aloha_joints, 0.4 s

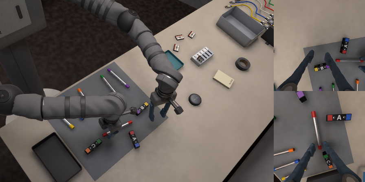R joints 80 -7 -83 46 -138 108 -58, 623 76 41, 0 0 -100, 97 -25 0, 31. L joints 76 29 -65 56 -144 107 -33, 722 276 85, 16 -6 -99, -37 -93 0, 41. Camera 840 -201 1008, -25 46 -85, 70 70 17
[1.329, 0.510, -1.139, 0.985, -2.515, 1.862, -0.569, 0.33, 1.392, -0.114, -1.445, 0.808, -2.401, 1.883, -1.006, 0.25]

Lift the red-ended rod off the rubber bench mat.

[1.329, 0.511, -1.139, 0.986, -2.515, 1.862, -0.569, 0.33, 1.356, -0.133, -1.456, 0.763, -2.404, 1.840, -1.007, 0.25]
